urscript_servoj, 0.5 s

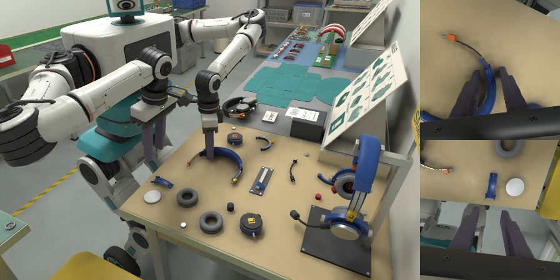R joints 90 50 -78 133 -72 100 -98, 274 -175 129, -17 -1 -99, 5 -100 0, 39. L joints 101 15 -112 114 -88 69 -47, 337 24 15, 1 0 -100, -59 81 0, 34. Torso joints 288. Base. Camera 746 -636 592, -43 71 -56, 86 52 -1
servoj([1.5692, 0.8660, -1.3651, 2.3172, -1.2619, 1.7474, -1.7030]) # right
rq_move(177) # right
servoj([1.7608, 0.2602, -1.9507, 1.9973, -1.5407, 1.1997, -0.8136]) # left
rq_move(187) # left
set_torso([0.288])
set_base([0.000, 0.000, 0.0000])

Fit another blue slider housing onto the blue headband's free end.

servoj([1.7598, 0.2602, -1.9519, 1.9974, -1.5427, 1.1985, -0.8138]) # left
rq_move(255) # left
set_base([0.000, 0.000, 0.0002])
